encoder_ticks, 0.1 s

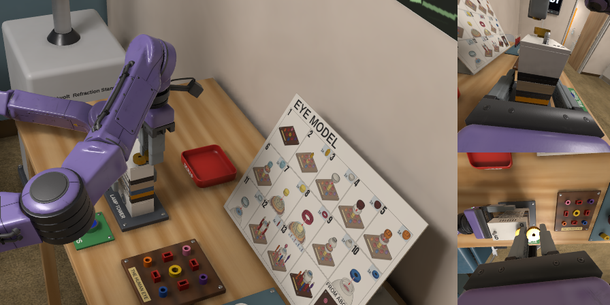R joints 102 20 96 70 -36 -129 -92, 571 -81 185, 0 0 -100, 17 -99 0, 26. L joints 48 33 123 82 123 59 -100, 554 -14 72, 2 -100 -7, -100 -2 0, 74. Torso joints 638. Camera 229 -1090 998, 36 71 -60, 91 -41 6
3206,2275,3140,2846,1635,575,1006,26,2597,2424,3448,2985,3450,2718,906,74,638

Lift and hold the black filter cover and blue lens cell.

3243,2328,3043,2875,1630,672,1333,14,2603,2387,3435,2968,3441,2691,918,74,637
